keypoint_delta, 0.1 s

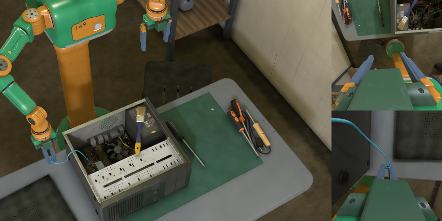R -333 1623 913, 11 98 -17, -86 1 -50, 10. L 34 1285 1204, 0 100 0, -86 0 -51, 80. Camera 1690, 5 81 58, 100 -6 0

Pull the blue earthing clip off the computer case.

R501500500520499511479499487
